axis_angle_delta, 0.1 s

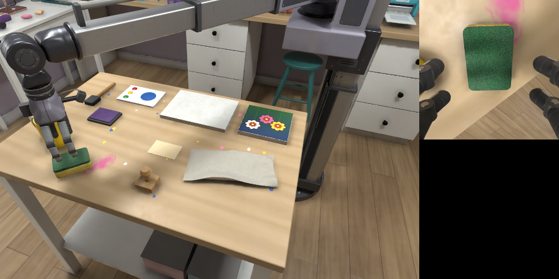R 613 932 852, 0 0 -100, -73 69 0, 85, tips 18 -50 147, 18 50 147, -18 51 147, -18 -50 147. Camera 72 1314 1340, 24 -71 -66, -94 -33 1

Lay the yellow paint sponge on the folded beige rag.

position: 0.0 0.1 -2.5; gripper: 8.5; thumb: 0.0 0.0 0.0; index: 0.0 0.0 0.0; middle: 0.0 0.0 0.0; ring: 0.0 0.0 0.0
